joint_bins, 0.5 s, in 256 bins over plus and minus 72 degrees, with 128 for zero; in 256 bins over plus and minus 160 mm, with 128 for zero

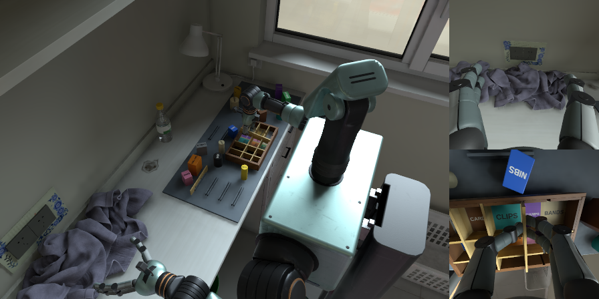R joints 12 43 65 38 -78 73, 453 -592 66, 6 -9 -99, 1 -100 10, 0, tips 0 -8 144, 12 7 146, -12 7 146. L joints -29 6 138 -3 -30 98, 481 247 315, 98 0 -19, 0 -100 0, 126, tips 0 75 145, 12 -74 147, -12 -74 147. Torso joints 810. Base. Camera 42 473 1210, 30 -60 -74, -90 -44 -1

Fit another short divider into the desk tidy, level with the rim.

123 131 133 134 134 131 0 128 128 128 128 128 128 128 128 128 128 128 128 128 128 129 255 128 128 128 128 128 128 128 128 128 128 128 128 128
